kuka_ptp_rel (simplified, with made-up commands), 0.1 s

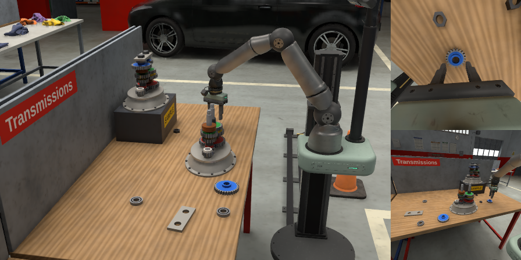R joints 94 29 -14 98 8 54 -87, -94 -509 72, 0 0 -100, -42 -91 0, 48. Torso joints 429. Camera 1920 -252 863, -91 -16 -39, -17 99 -2

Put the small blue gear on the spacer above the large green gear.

PTP_REL {A1 -0.02, A2 0.30, A3 0.06, A4 0.24, A5 0.10, A6 -0.53, A7 -0.02}
